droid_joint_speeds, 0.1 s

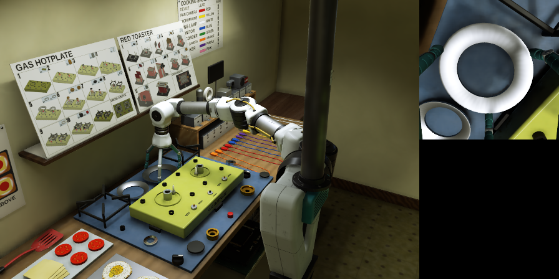R joints 96 36 -110 41 -75 76 3, 738 -352 32, 7 0 -100, -100 -1 -7, 152, tips 0 -90 201, 67 38 200, -69 39 200. Torso joints 342. Base. Camera -216 776 914, 48 -76 -44, -85 -53 -1

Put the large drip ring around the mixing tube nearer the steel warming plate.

[0.28, 0.00, 0.04, 0.02, -0.01, 0.30, 0.02, 0.19, 0.000, 0.000, 0.000, 0.000, 0.000, 0.000, 0.000, 0.000, 0.000, 0.000, 0.000, 0.000, 0.00]
